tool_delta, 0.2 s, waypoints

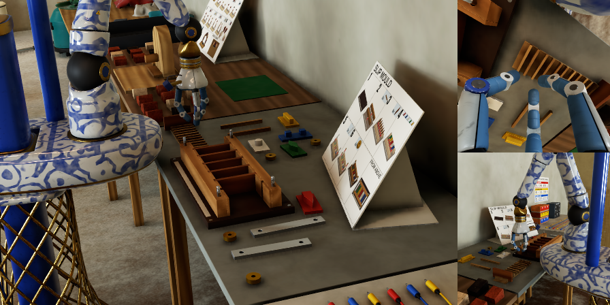R -146 680 1995, -3 100 -2, -27 1 96, 26, tips 0 -32 147, 14 8 146, -14 8 147. Base. Camera 1638, -2 37 93, 100 7 0

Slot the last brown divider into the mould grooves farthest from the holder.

R502564502499499500499t500500500i500500500m501500500 B500500500
